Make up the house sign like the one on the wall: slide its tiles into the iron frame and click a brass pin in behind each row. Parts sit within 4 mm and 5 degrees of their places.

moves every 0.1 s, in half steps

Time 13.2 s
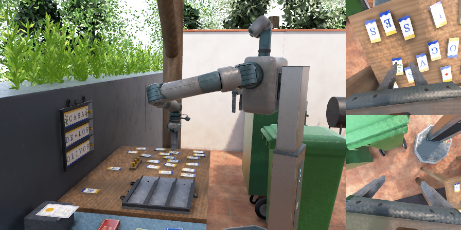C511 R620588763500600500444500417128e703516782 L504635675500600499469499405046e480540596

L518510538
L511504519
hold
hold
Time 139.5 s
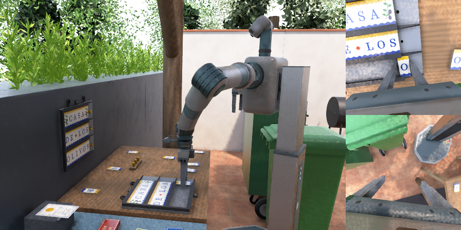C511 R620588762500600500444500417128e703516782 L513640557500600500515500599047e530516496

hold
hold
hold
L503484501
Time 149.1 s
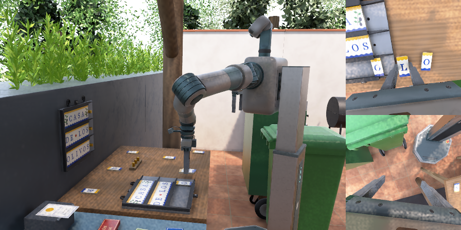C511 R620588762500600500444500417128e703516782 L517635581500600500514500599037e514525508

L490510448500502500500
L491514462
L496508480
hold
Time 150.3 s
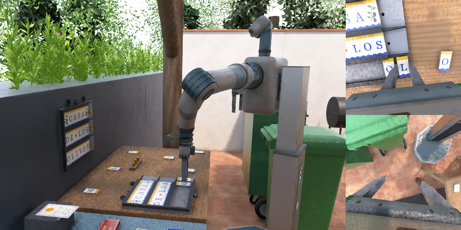C511 R620588762500600500444500417128e703516782 L514641567500600500515500599037e522521502

L493500445
L492498447
L493498454
L496498468501500502510
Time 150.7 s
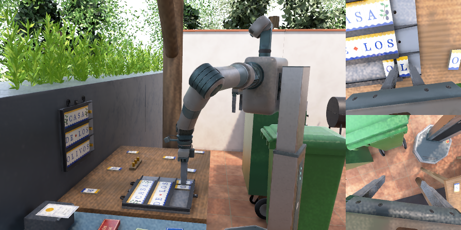C511 R620588762500600500444500417128e703516782 L513640559500600500515500599040e528517498

L498500480500500500509
hold
hold
L502498499
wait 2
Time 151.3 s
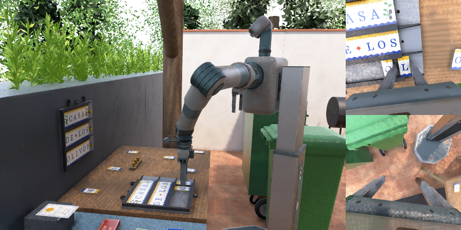C511 R620588762500600500444500417128e703516782 L513641557500600500515500599046e529516497

hold
hold
L502482499e513498491
L499464503501498502500e523494488
L489444522501488502500e519496489
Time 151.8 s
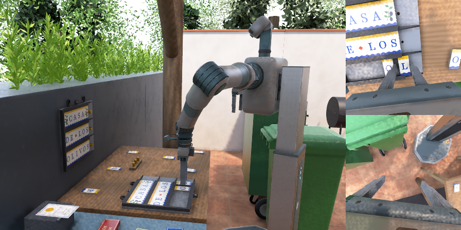C511 R620588762500600500444500417128e703516782 L512638557500600500515500599046e531515495

L474438544500472500500
L454452575500452500500
L441476596500434500500
L433492607500422500500
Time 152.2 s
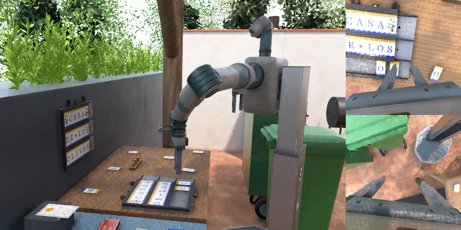C511 R620588762500600500444500417128e703516782 L504630570500600500484500599046e526518499

L432498610500418500500
L432498610500418500500
L435498611500418500500
L435498611500416500500e414530593
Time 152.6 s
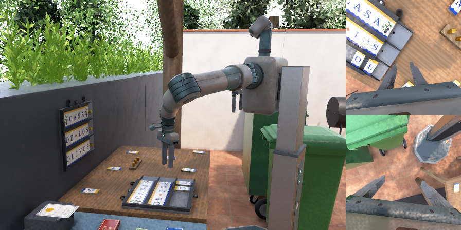C511 R620588762500600500444500417128e703516782 L492630590500600500438500579046e509525513

L433498612501416502500e419528599
L432498610501416502500e427524599
L432498610501418502500e434524600
L432498610500418500500e439524602
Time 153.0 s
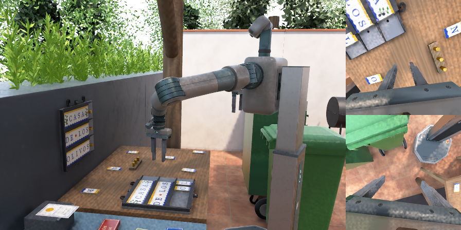C511 R620588763500600500444500417128e703516782 L481630607500600500410500544046e496529530

L432496610501418502500e446526605
L432498610501418502500e451524606
L432498610501416502500e456522608
L432498610501416502500e461522612
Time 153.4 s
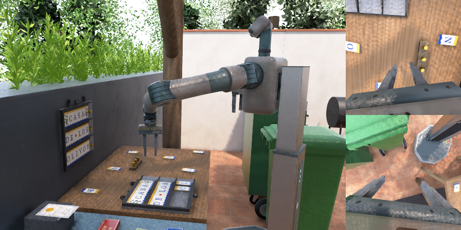C511 R620588763500600500444500417128e703516782 L469630627500600500400500495046e487534549

L432498610500418500500e467522614
L432498610501418502500e472520616
L434498609501418502500
L434498609501418502500
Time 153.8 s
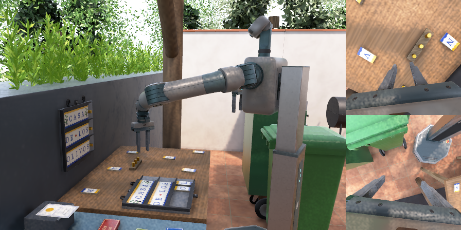C511 R620588763500600500444500417128e703516782 L455630649500600500419500441046e481537569

L434498609501418502500
L433504607501418502500
L435512606501418502500
L440524594501426502500e513522636
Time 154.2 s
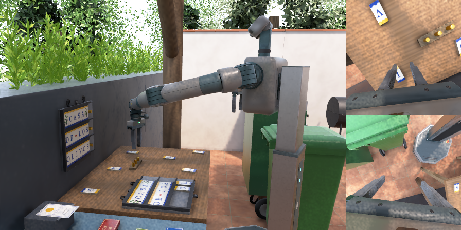C511 R620588763500600500444500417128e703516782 L443631669501600500457500410046e480541592

L450532580501436502500
L463530557499452503500
L474524537499468503500
L486512517500484504500
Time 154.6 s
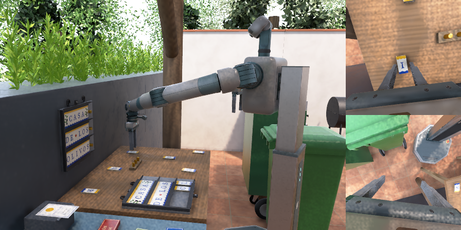C511 R620588763500600500444500417128e703516782 L437636679501600499484500401046e484545611

L493504504502494504500
hold
hold
hold
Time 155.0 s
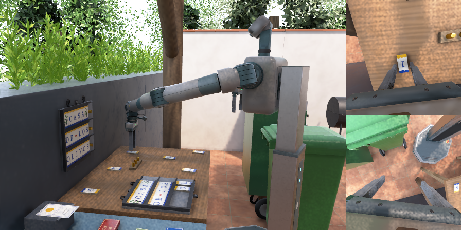C511 R620588763500600500444500417128e703516782 L436636679500600500486500401046e484545612

L503510501500502500500
L505520502500504500500
L505528502
L504528498
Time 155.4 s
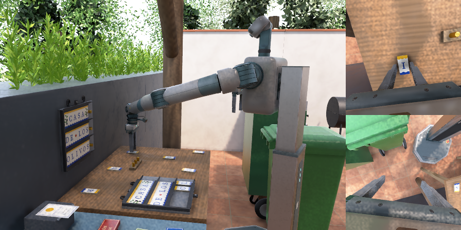C511 R620588763500600500444500417128e703516782 L437639680500600500484500401046e485547613

L501522497
L501514497
hold
L501502497
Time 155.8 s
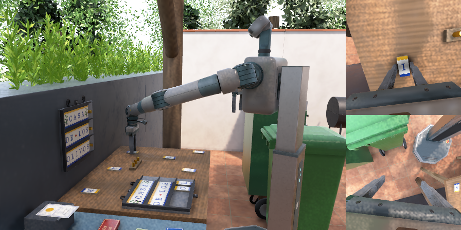C511 R620588763500600500444500417128e703516782 L437643680500600500484500401046e486549615

hold
L501500497500500500460
L501498497500500500460
L503498496500500500463
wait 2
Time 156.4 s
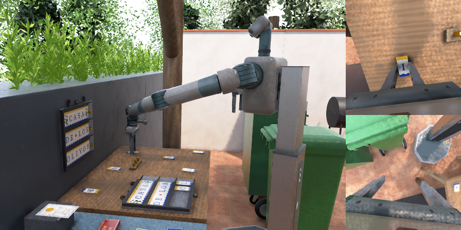C511 R620588763500600500444500417128e703516782 L437643680500600500484500401037e486549615

L501498497
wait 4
L501482497
L504462495500502500500
L512434484500514500500
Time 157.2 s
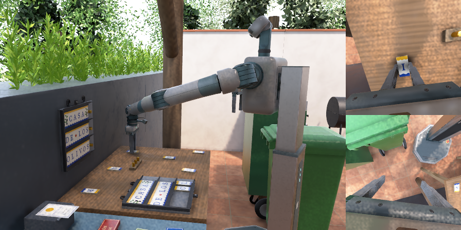C511 R620588763500600500444500417128e703516782 L437642680500600500484500401037e485548614

L526420468500530500500e473452433
L543434438502554499500e470456400
L563462411501572497500
L577486394501584497500
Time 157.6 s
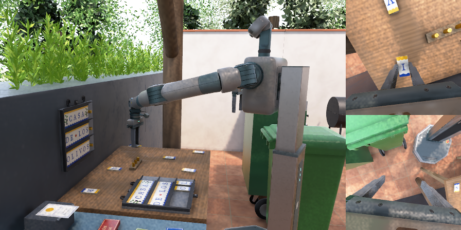C511 R620588763500600500444500417128e703516782 L443630671499600500457500410037e481540597

L581496390499588498500
L584500390499590498500
L582500391498592496500e509486388
L582500391498592496500e513478390
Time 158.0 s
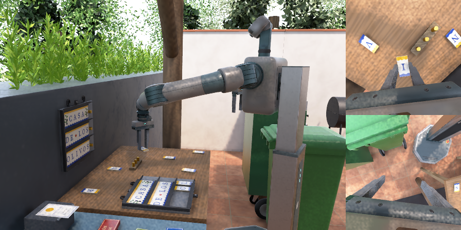C511 R620588763500600500444500417128e703516782 L457629653499600501417499444037e481538573

L581500390499590498500
L583500389499590498500
L583500389499590498500
L582500391499590498500
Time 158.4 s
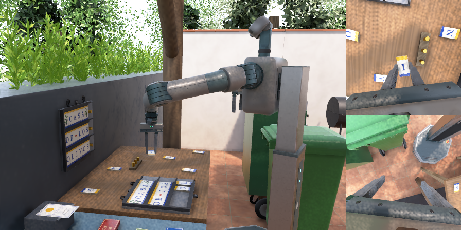C511 R620588762500600500444500417128e703516782 L471629634499600500400499496037e485535554

L580500392499590498500
L580500392499590498500e541474405
L580500392500590500500
L581498394500590500500
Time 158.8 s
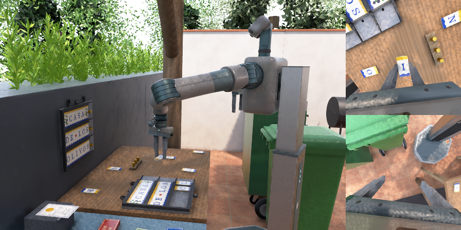C511 R620588763500600500444500417128e703516782 L485630615499600500413499550037e493531536

L583498393499588498500
L580498392499588498500
L580500392499590498500
L578506393500590500500
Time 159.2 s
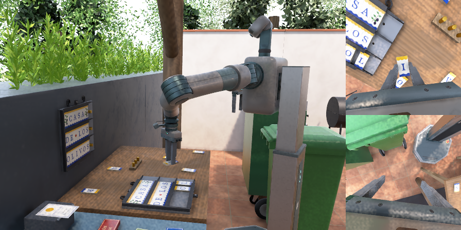C511 R620588762500600500444500417128e703516782 L499630596500600500452500588037e504527519

L578512396500588500500
L570524407500580500500
L562532421500570500500
L545532441499552498500
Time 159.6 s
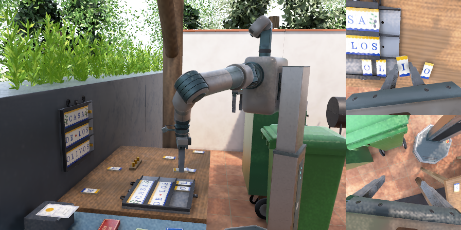C511 R620588762500600500444500417128e703516782 L511634579500600500500500600037e517523506

L529524461499534498500
L515512481500518500500
hold
hold
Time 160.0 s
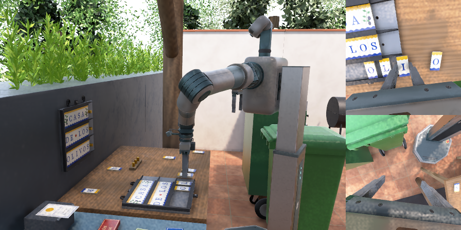C511 R620588762500600500444500417128e703516782 L515637574500600500515500599037e519522504

L502498499
hold
L501500497
L501508493
L500516484
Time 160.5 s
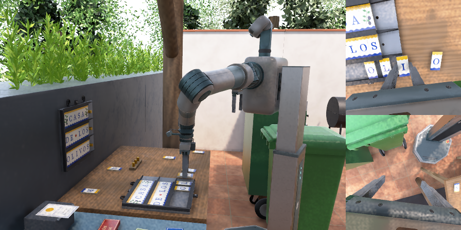C511 R620588762500600500444500417128e703516782 L515637574500600500515500599037e519522504

L501518472
L500516462
L497508454
L495504448
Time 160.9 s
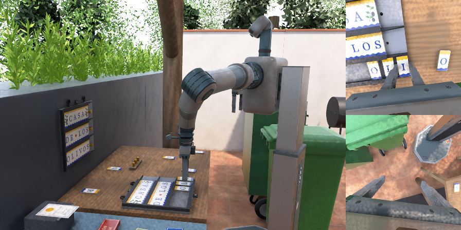C511 R620588762500600500444500417128e703516782 L515640568500600500515500599037e522520501

L493500445
L494498447e539480476
L494498455498500501500e535486481
L496498468498500501510
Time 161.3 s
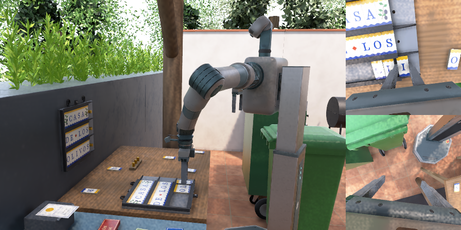C511 R620588762500600500444500417128e703516782 L513640559500600500515500599037e529517497

L498498480498500501509
hold
hold
hold
L502500499
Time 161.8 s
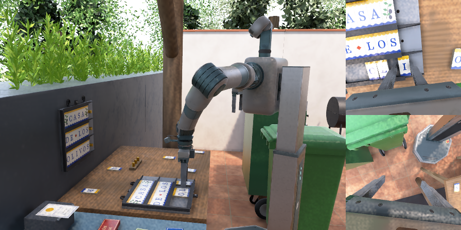C511 R620588762500600500444500417128e703517782 L513640557500600500515500599046e530516496

hold
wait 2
L502482499
L501466506
L496460534
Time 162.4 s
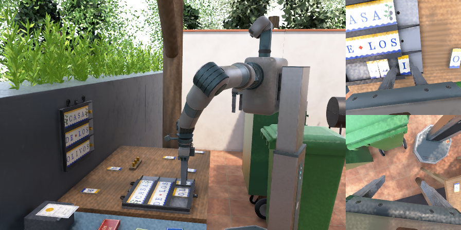C511 R620588762500600500444500417128e703517782 L513637557500600500515500599046e532515495

L490464569
L482478601
L478490619
L478498626
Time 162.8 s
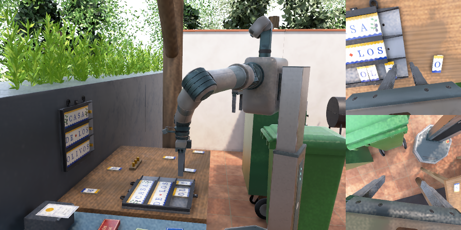C511 R620588762500600500444500417128e703517782 L510634575500600499515501599046e522520502

L480498627502502499500e398544592
L480498627
L479498625
L479498625
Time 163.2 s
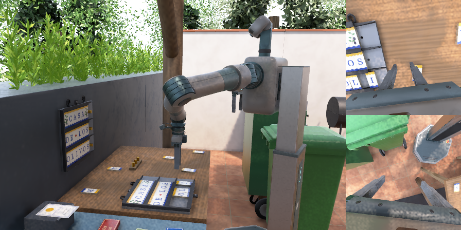C511 R620588762500600500444500417128e703516782 L506634595500600500516500599046e504528519

L480498627
L480498627
L480498627
L480498627501502502500
